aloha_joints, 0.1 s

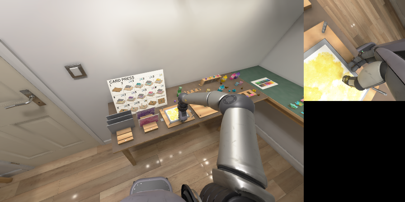R joints 103 34 34 75 122 61 7, 519 -255 843, 40 11 -91, -88 -24 -41, 18, tips 13 24 104, 20 55 105, 6 54 105, -8 34 55. Torso joints 826. Base. Head -5 49. Camera 130 -8 1496, 66 -6 -75, -9 -100 0
[1.795, 0.597, 0.587, 1.301, 2.126, 1.059, 0.116, 0.22, 0.013, 0.024, 0.104, 0.020, 0.055, 0.105, 0.006, 0.054, 0.105, -0.008, 0.034, 0.055, 0.826, 0.000, 0.000, 0.000, -0.087, 0.850]

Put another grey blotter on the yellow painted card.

[1.825, 0.620, 0.568, 1.357, 2.113, 1.063, 0.135, 0.23, 0.013, 0.024, 0.104, 0.020, 0.055, 0.105, 0.006, 0.054, 0.105, -0.008, 0.034, 0.056, 0.826, 0.000, 0.000, 0.000, -0.087, 0.850]
